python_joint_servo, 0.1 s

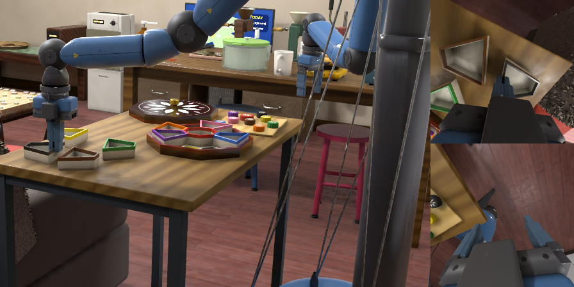R joints 34 -1 110 0 -109 -34, 366 -409 87, 0 0 -100, 0 -100 0, 94. L joints 35 35 49 0 -84 83, 530 531 35, 0 0 -100, 88 47 0, 4. Torso joints 681. Base. Camera -706 1531 480, 58 -77 -26, -79 -61 5
right.servo_j([0.594, -0.012, 1.913, -0.002, -1.899, -0.596])
right.gripper.move(0.094)
left.servo_j([0.611, 0.609, 0.856, -0.003, -1.466, 1.446])
left.gripper.move(0.004)
torso.move(0.681)
base.move(0.000, 0.000, 0.000)

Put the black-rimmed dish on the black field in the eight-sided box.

left.servo_j([0.610, 0.608, 0.860, -0.003, -1.468, 1.446])
left.gripper.move(0.003)
